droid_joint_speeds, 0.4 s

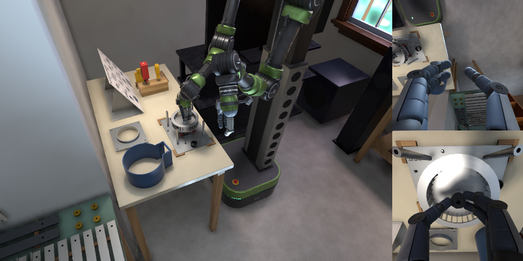R joints -37 18 65 -34 -103 -60, 481 2 919, 1 0 -100, -9 100 0, 19, tips 0 -19 145, 12 18 146, -12 17 146. L joints 19 16 120 -35 -107 -141, 483 421 1210, 0 0 -100, 23 97 0, 25, tips 0 22 146, 12 -20 147, -12 -20 147. Torso joints 823. Base. Camera 852 984 1867, -29 -64 -71, -91 40 1

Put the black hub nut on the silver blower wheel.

[0.07, 0.13, -0.20, 0.32, -0.26, 0.64, 0.96, 0.000, 0.000, 0.000, 0.000, 0.000, 0.000, 0.000, 0.000, 0.000, 0.00, 0.00, 0.00, 0.00, 0.00, 0.00, 0.80, 0.000, 0.000, 0.000, 0.000, 0.000, 0.000, 0.000, 0.000, 0.000, 0.000, 0.000, 0.000, 0.000]
